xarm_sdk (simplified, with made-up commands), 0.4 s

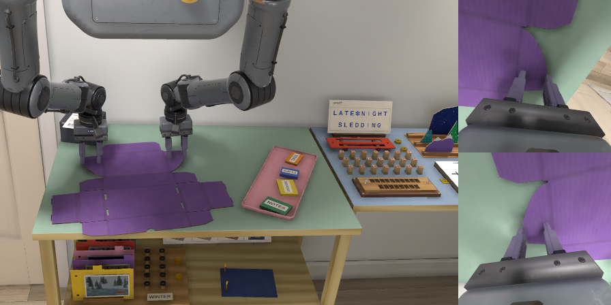R 403 -123 22, 0 -5 -100, -5 100 -5, 37. L 393 142 21, -1 5 -100, -5 100 5, 37. Base. Camera -1019 105 870, 83 -23 -50, -22 -97 8
right.set_servo_cartesian([403.3, -122.7, 21.7, -177.0, -0.2, -177.3])
right.set_gripper_position(337)
left.set_servo_cartesian([392.9, 141.9, 21.2, 177.1, -0.2, -177.2])
left.set_gripper_position(337)
base.move(0.0, 0.0, 0.0)

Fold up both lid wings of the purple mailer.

right.set_servo_cartesian([402.8, -102.7, 48.9, -186.3, -0.1, -176.8])
right.set_gripper_position(326)
left.set_servo_cartesian([393.9, 121.5, 49.1, 186.4, 0.1, -177.7])
left.set_gripper_position(326)
base.move(-0.1, -0.1, 0.0)
